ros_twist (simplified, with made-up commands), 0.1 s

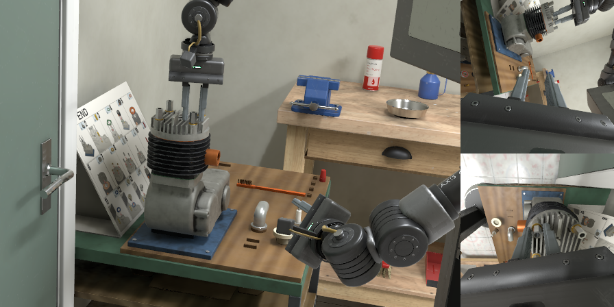R 621 -120 1119, 0 0 -100, 95 -30 0, 22. L 537 224 1031, 1 -100 -9, -53 -8 84, 30. Base. Camera 1110 1360 1542, -35 -89 -31, -94 34 8

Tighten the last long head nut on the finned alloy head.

right_twist: {linear: {x: 0.000, y: 0.000, z: 0.000}, angular: {x: -0.01, y: 0.00, z: 2.04}}
right_gripper: {position: 0.022}
left_twist: {linear: {x: 0.000, y: 0.000, z: 0.000}, angular: {x: 0.00, y: 0.00, z: 0.00}}
left_gripper: {position: 0.030}
cmd_vel: {linear: {x: 0.000, y: 0.000}, angular: {z: 0.00}}
